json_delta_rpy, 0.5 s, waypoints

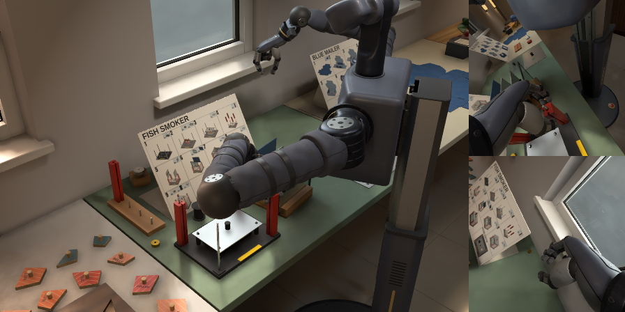R 440 -380 332, 1 0 -100, 98 17 0, 22, tips 15 28 125, 24 65 125, 6 66 126, -10 40 66, -22 39 60. L 266 110 158, -14 9 -99, 42 91 2, 36, tips 15 -21 125, 24 -72 125, 6 -72 125, -10 -40 66, -21 -40 59. Base. Camera -74 1307 1062, 30 -79 -53, -94 -35 -1

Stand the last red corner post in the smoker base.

{"right": {"position": {"x": -0.1, "y": 0.0, "z": 0.0}, "rotation": {"roll": 0.0, "pitch": -0.1, "yaw": 0.0}, "thumb": {"thumb_x": 0.2, "thumb_y": 0.0, "thumb_z": 0.0}, "index": {"index_x": 0.0, "index_y": 0.8, "index_z": 0.2}, "middle": {"middle_x": 0.0, "middle_y": -0.2, "middle_z": -0.1}, "ring": {"ring_x": 0.0, "ring_y": 0.0, "ring_z": 0.1}, "little": {"little_x": 0.5, "little_y": 0.1, "little_z": -0.8}}, "left": {"position": {"x": -0.6, "y": -0.5, "z": 33.0}, "thumb": {"thumb_x": -0.7, "thumb_y": 0.4, "thumb_z": 0.0}, "index": {"index_x": 0.0, "index_y": 0.1, "index_z": 0.0}, "middle": {"middle_x": 0.0, "middle_y": -0.1, "middle_z": 0.0}, "ring": {"ring_x": -0.2, "ring_y": -0.3, "ring_z": -0.2}, "little": {"little_x": 0.0, "little_y": 1.0, "little_z": 1.0}}, "base": {"forward": 0.1, "left": 0.0, "turn_left": 0.0}}
